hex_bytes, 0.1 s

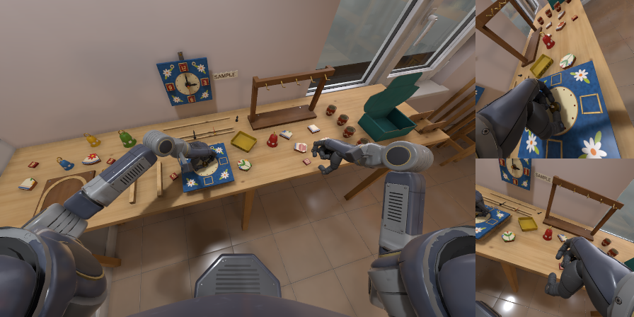R 266 497 330, -34 94 -1, -18 -6 98, 19, tips 17 23 107, 17 71 107, 6 43 74, -9 40 66, -21 39 59. L -133 602 387, 0 100 -1, -78 -1 -62, 11, tips 18 -28 106, 18 -66 107, 6 -43 73, -10 -40 65, -21 -39 58. Base. Head 0 55. Camera 1488, 0 82 57, 100 0 0

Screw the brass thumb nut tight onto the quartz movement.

800800800800800800CD48008008008008008008008008008008008008008008007FE8047FD7FA7FD5ABDF9800800800800800800800800800800800800800800800800800800800800
